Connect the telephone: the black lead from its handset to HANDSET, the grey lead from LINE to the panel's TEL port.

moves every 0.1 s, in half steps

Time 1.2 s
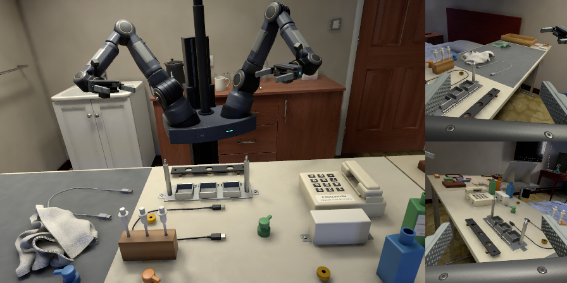C525 R407566506584507446449479417110e390519594 L543562512413507450450500587110e568510597

R500498502 L500500502
B501497504
B502490514
R500500500 L500498500 B505480528
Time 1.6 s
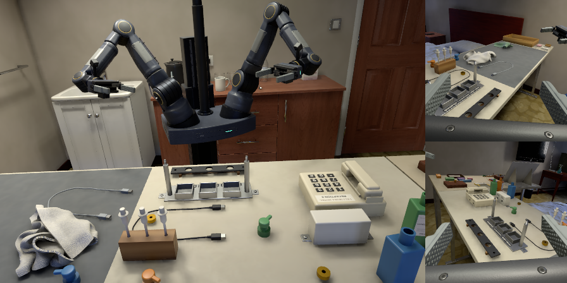C525 R407566503586507449451479415110e389519591 L544563513415507448448499585110e567510598

B507471541
B510463552
B512456562
B514451569
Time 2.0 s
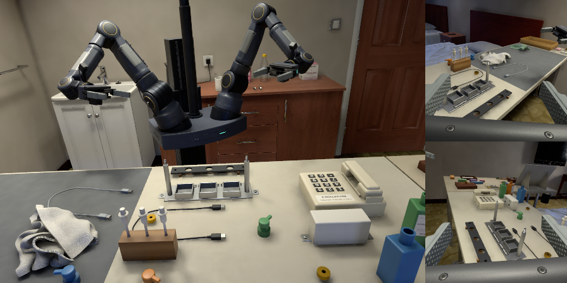C525 R410566483593507463465479409110e379519569 L543562515424507435435499576110e554510602

B515448574
L500500500 B516445578
B516445578
B515449572
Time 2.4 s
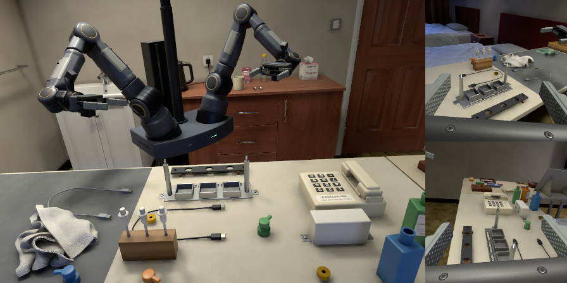C525 R419566456599507485487479403110e370519534 L542562516441507420420500559110e533510604

B513454565
B511460557
R502498504 B509467548
B506477534
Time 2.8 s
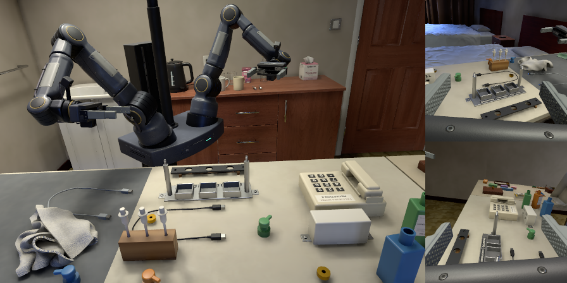C525 R430566439600507500502479402110e369519506 L541562518454507412411499546110e518510603

B504486521
hold
hold
hold
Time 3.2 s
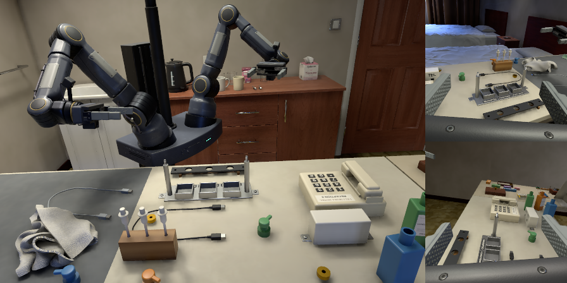C525 R432566437600507503504479402110e369519500 L542562518456507410410499544110e515510603

hold
hold
hold
hold
R515496498500502503460 L489500482504494498460
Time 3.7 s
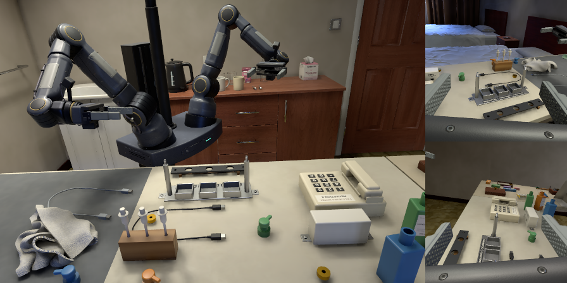C525 R432566437600507503504479402110e369519500 L541562518456507410410499544110e514510603

R532492494502504507460 L475502459508486497460
R550490489503508511460 L461502436514480496460
R563488487505510515500 L453504420517474496460
R574486483505510518460 L450504412518472495465
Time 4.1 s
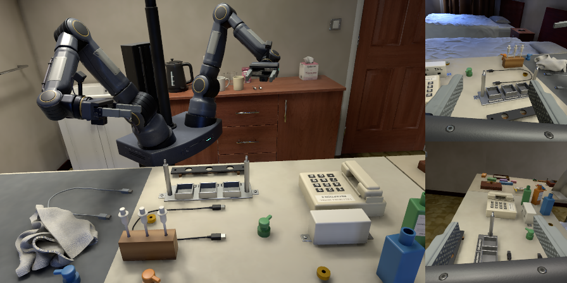C525 R442564434599515498501481402083e376514501 L534563506468516407405498532073e508508605

R575484479505510518460 L448504411518470495500
R576488472505512518469 L448504411520470496500
R573492466505512518500 L449504414521470497500
R569496459505512518500 L449504416521470497500
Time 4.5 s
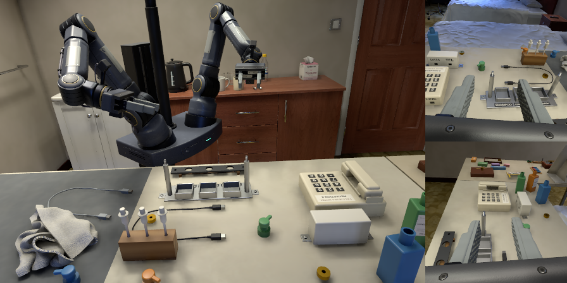C525 R458562429596528492496485401038e382511501 L524564487489530405401498511052e505507605

R561498456504512517500 L452502419518470498500
R545504462504510514500 L461502438514476499500
R530508473502506510500 L469504456511484502500
R519508479502504507500 L479502470509488502500
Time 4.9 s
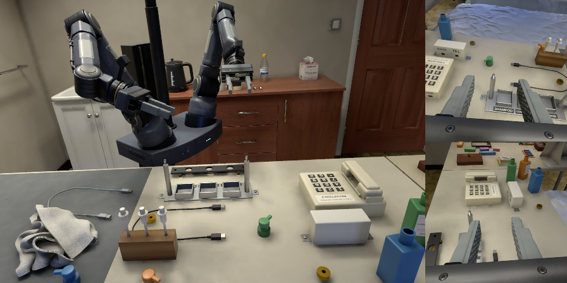C525 R468563420591539487491487401038e389509495 L516565473505541409400498494052e506506596

R517508481503504505500 L479502470507488501500
R517510481503506505500 L480500471506488500500
R519518479503506508500 L475500464508486500500
R520534472505508512500 L468508449513480501500
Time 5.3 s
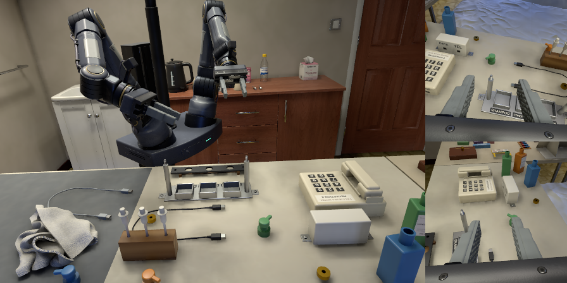C525 R472566416589544485488489401038e394508491 L511566466512546412401498485052e494503586

R521552465508510515500 L461518438516476503500
R516566461509510516500 L454532432517472505500e414510404
R512574463508510518500 L457546432519470506500e419522398
R509578466507512517500 L455560436519470506500e436532397
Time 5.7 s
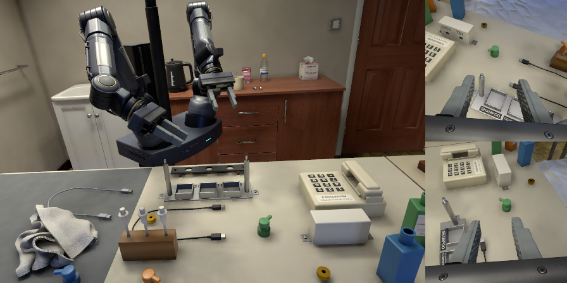C525 R476579407581555482482494402038e408507483 L502573451527558423406498466052e478505567

R510578468508512515500 L460570443517470508500e457538402
R510578468509512516500 L463580448516470509500e471544401
R508576467508510515500 L466584451515472511500e484550405
R508576467507510517500 L466586451516472512500e489560404
